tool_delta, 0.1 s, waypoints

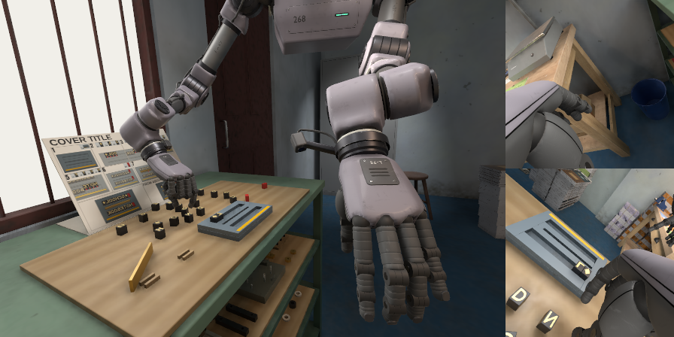R -199 213 604, 0 100 0, 91 0 -42, 17, tips 15 24 124, 22 68 126, 5 44 74, -11 40 66, -27 38 59. L 119 187 257, 0 100 0, 12 0 99, 96, tips 15 12 123, 26 -105 124, 5 -106 125, -16 -106 122, -40 -102 103. Base. Camera 292, -1 21 98, 100 5 0

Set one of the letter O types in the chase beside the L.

R490470518500500486499t500500500i500500500m500500500r500501499l500500499 L499500500500500500500 B500500500
